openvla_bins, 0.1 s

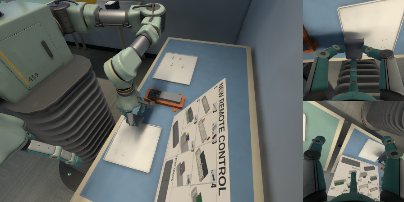R -234 132 309, 6 66 75, 39 -71 59, 142, tips 0 -82 147, 71 41 147, -71 41 147. L -75 64 625, 6 66 75, 10 74 -67, 42, tips 0 30 146, 25 -15 146, -24 -13 146. Base. Camera 598, -6 -66 -75

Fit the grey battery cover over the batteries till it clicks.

128 128 128 128 128 128 255 128 128 128 128 128 128 128 128 128 137 112 141 127 126 126 49 128 128 128 128 128 128 128 128 128 128 128 128
